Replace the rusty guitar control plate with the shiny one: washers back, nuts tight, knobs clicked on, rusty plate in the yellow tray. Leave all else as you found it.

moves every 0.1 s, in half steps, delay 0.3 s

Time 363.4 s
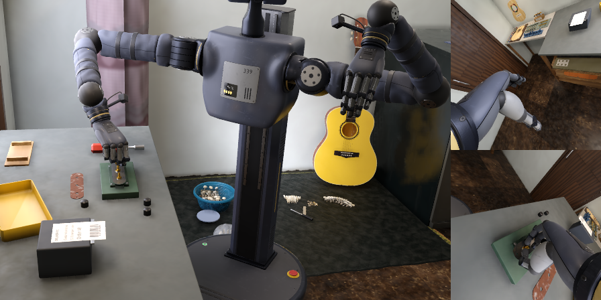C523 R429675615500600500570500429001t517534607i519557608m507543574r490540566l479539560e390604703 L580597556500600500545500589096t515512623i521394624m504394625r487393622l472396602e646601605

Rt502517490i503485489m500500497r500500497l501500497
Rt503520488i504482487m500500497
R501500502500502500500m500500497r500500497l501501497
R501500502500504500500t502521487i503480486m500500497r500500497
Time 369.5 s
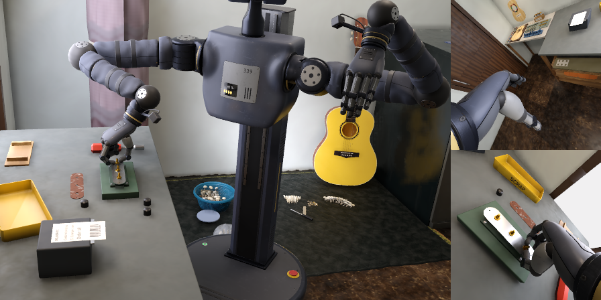C523 R428675616500600500413500451005t514532606i519559608m507544564r490541557l478541552e391611681 L580597556500600500545500589096t515512623i521394624m504394625r487393622l472396602e646601605

Rm499500506r500497504
Rr500498503l500500503
Rt501499500i500502500r500500502l500500502
R500488500r500500502
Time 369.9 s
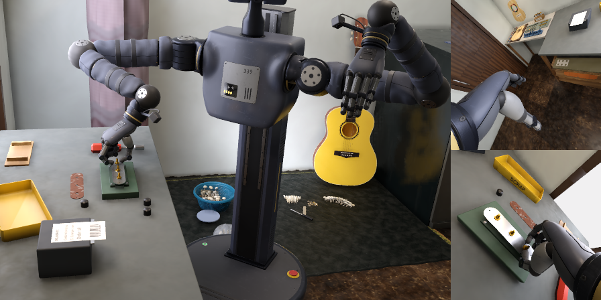C523 R429674616500600500413500451008t516531606i518563608m507544570r490540561l478540556e391610680 L580597555500600500545500589096t515512623i521394624m504394625r487393622l472396602e646601605

R501472502m500500501r500500502
R500456500r500500502l501500501
R500448500r500501502l501499501
R500460500
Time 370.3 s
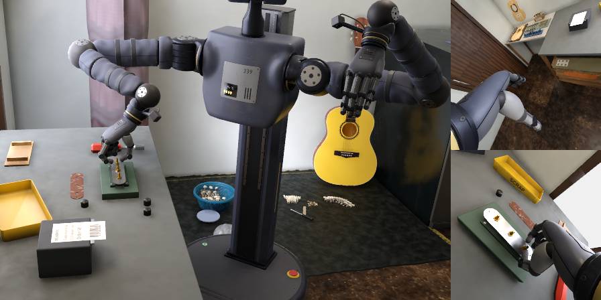C523 R429672616500600500413500451009t517530606i518565608m506544574r490539564l478540559e391609681 L580597555500600500545500589096t515512623i521394624m504394625r487393622l472396602e646601605

hold
R500498500
hold
hold
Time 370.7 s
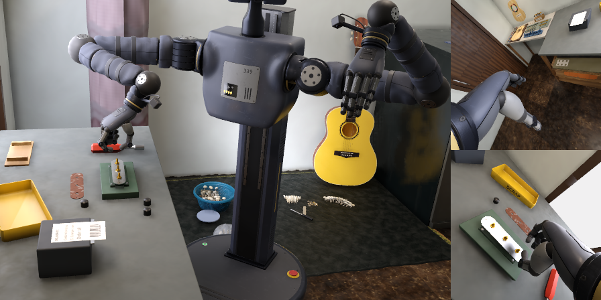C523 R429664616500600500413500451009t517530606i518565608m506543574r491540566l479539560e391605682 L580597556500600500545500589096t515512623i521394624m504394625r487393622l472396602e646601605

Rt500498502i499502503
Rt501490511i498512513
Rt500475518i497527517
Rt498465514i498535511
Rt500468506i500525504
Rt498481499i501514498
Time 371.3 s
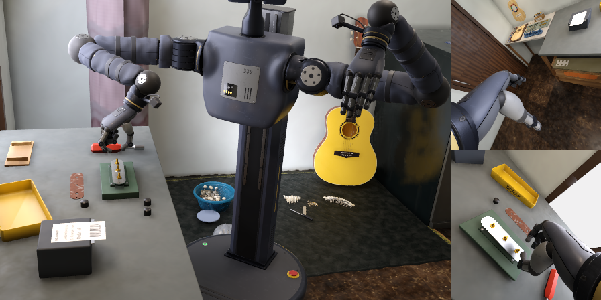C523 R429664616500600500413500451026t518520617i516578621m506543574r491540566l479539560e391605682 L580597556500600500545500589096t515512623i521394624m504394625r487393622l472396602e646601605

hold
Ri500503499
hold
hold
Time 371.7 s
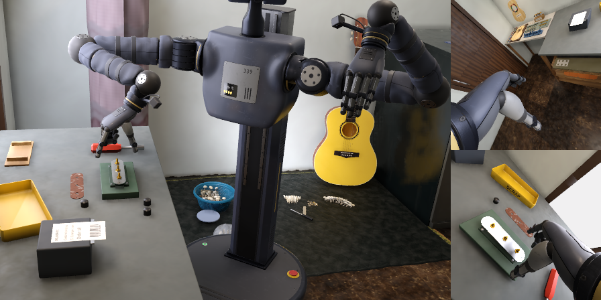C523 R429664616500600500413500451070t516489623i516604624m506543574r491540566l479539560e391605682 L580597556500600500545500589096t515512623i521394624m504394625r487393622l472396602e646601605

R498496485500502500500t500504501i500496501
R491494468500506500500t500516502i500483502
R488494446500512500500t500517502i500482502
R484496430500516500500t500514501i500485501e515492441
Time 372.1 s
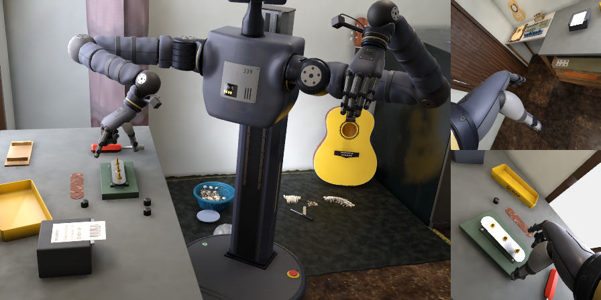C523 R428663614500600500413500451071t515489623i515605624m506543574r491540566l479539560e391605681 L580597556500600500545500589096t515512623i521394624m504394625r487393622l472396602e646601605

R481498420500518500500t500510500i500488500e517492437
R480498416500518500500t500510500i500489500e522498434
R480500416500520500500t500512500i500489500e525500435
R480502416497520499500t500510500i500489500e530504434
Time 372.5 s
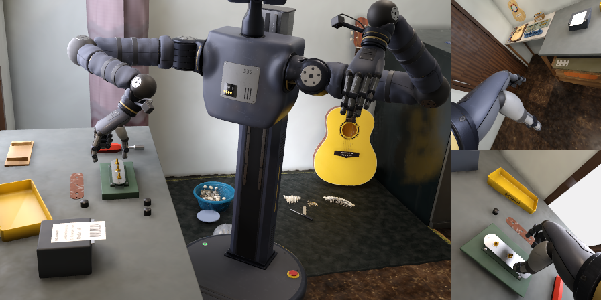C523 R425663602500600500408500460045t515505625i515587626m506543574r491540566l479539560e393604672 L580597556500600500545500589096t515512623i521394624m504394625r487393622l472396602e646601605

R480504416497520499500t500509500i500495500e532506438
R481512420498520501500t500499500e536508437
R482526431499518503500t500506498i500491498m500500499r500501499l500500499
R484534441498516501500t500503500i500498500m501500500r499500500l500501500
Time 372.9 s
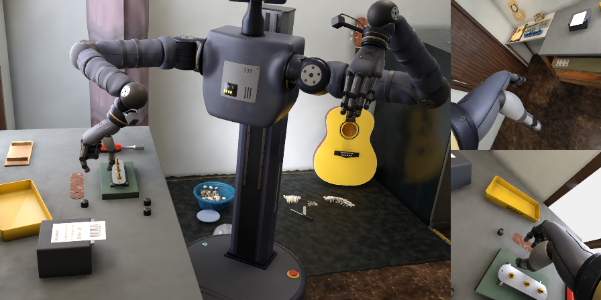C523 R420663581501600500403501476024t515519625i516572626m506543574r491540566l479539560e401605654 L580597556500600500545500589096t515512623i521394624m504394625r487393622l472396602e645601605

R489538464500512500500t500509499i500493499r499500499
R496534486500508500500t501518496i502485496m500500497r500500497l500501498
R500520496t499500500i500502500m499500501r500500501l500499500
R500508500t500495501i499507501r500500501l500499501
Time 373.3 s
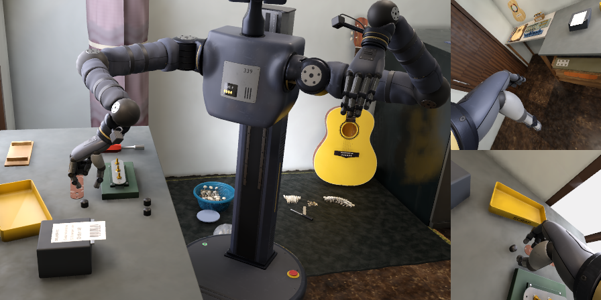C523 R417670568500600501401501488018t515524624i516568625m507543574r490540566l479539559e408609643 L580597555500600500545500589096t515512623i521394624m504394625r487393622l472396602e646601605

Rm500500502
Ri499504501
hold
hold
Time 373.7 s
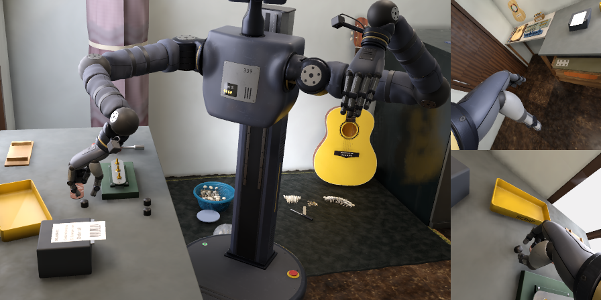C523 R417673568500600500401500490015t515526624i516568625m506543574r490540566l479539559e409611642 L580597556500600500545500589096t515512623i521394624m504394625r487393622l472396602e646601605

hold
R496500500
R491506501
R493518500
R497530499
R500530500
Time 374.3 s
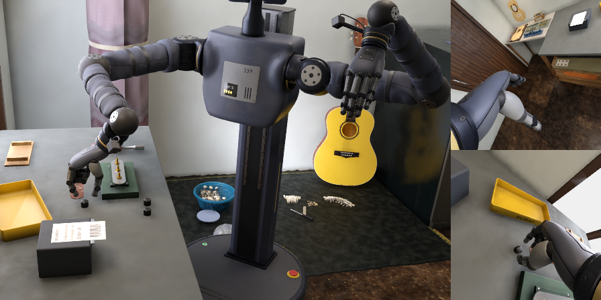C523 R417673568500600500401500490019t515523625i515571626m506543574r490540566l478539560e409611643 L580597556500600500545500589096t515512623i521394624m504394625r487393622l472396602e646601605

R501522502
R501510502
hold
R500500500
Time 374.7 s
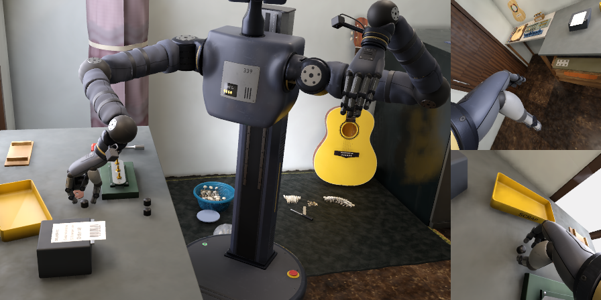C523 R416679568500600500401500490019t515523625i515571626m506543574r490540566l478539560e409614643 L580597555500600500545500589096t515512623i521394624m504394625r487393622l472396602e646601605

hold
Rt500506500i500495500
Rt500507500
Ri500494500
Rt500505500i500494500
Rt499504500i500494500
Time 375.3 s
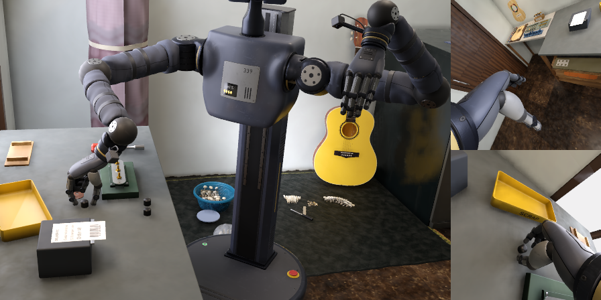C523 R416679568500600500401500490015t515526625i515568626m506543574r490540566l478539560e409614643 L580597555500600500545500589096t515512623i521394624m504394625r487393622l472396602e646601605

Rt500505500i501494500
Rt500503499i501496499
Rt501508497i501491497m500500498r500500498l500501498
Rt502513495i502487495m500500497r500500497l501500497
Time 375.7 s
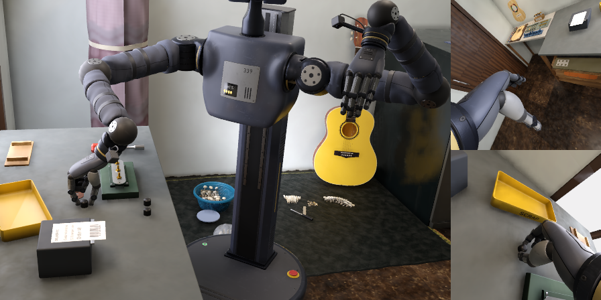C523 R416679568500600500401500490007t515531625i515563626m506543574r490540566l478539560e409614643 L580597556500600500545500589096t515512623i521394624m504394625r487393622l472396602e646601605

Rm500500497l501501497
Rt501514496i502487496m500500497r500500497l501501497
R500494500m500500497r500500497e501490497
R500490500m500500497l500500498
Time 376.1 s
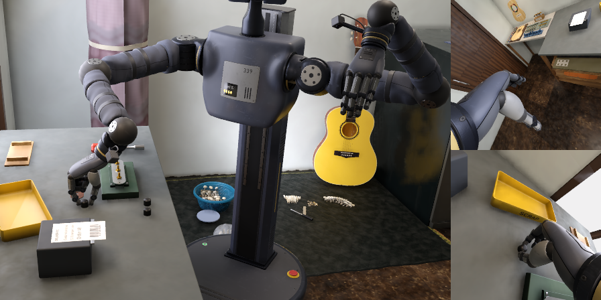C523 R416679568500600500401500490006t515532624i516561625m506543572r490540564l479539558e409614643 L580597555500600500545500589096t515512623i521394624m504394625r487393622l472396602e646601605

R500482500m500500497r500500497l500500498
R499472503
R501456506m500500497r500501497l500501498
R503442517
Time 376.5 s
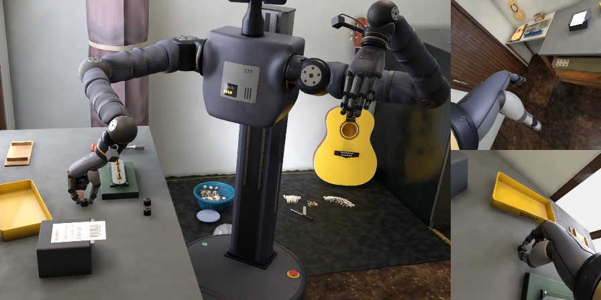C523 R416677568500600500401500490006t515532624i515562626m507544568r490540561l479540555e409612643 L580597555500600500545500589096t515512623i521394624m504394625r487393622l472396602e646601605

R510440543500498500500m500500497r500501498l500501498
R519450571e465470550
R523470589500498500500e464480556
R527490599500496500500m500501498r500501499l500501499e465496560
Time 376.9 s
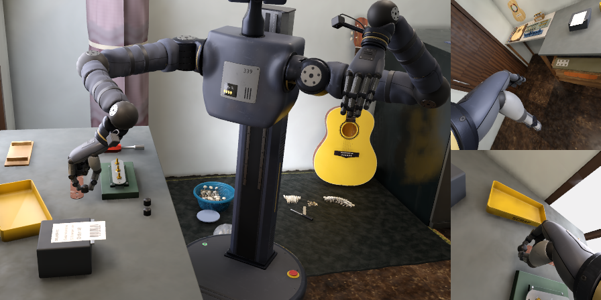C523 R417667571500600500401500490006t515532624i515562626m507544566r490541558l478541553e407609644 L580597555500600500545500589096t515512623i521394624m504394625r487393622l472396602e646601605

R526500602e469486560
R525502600502498499500e478470552
R527504599502498499500r499501499e481466549
R526504594502498499500e484478546
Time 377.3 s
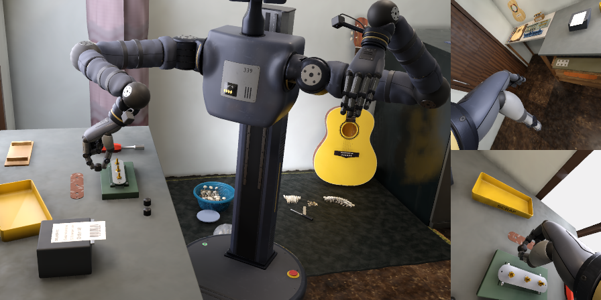C523 R423662593500600499401500487006t515532624i515562626m507545563r490542557l478542551e398604659 L580597556500600500545500589096t515512623i521394624m504394625r487393622l472396602e646601605

R520508573e488496534
R513514546e493508519
R505512523e496504509
Re499500503
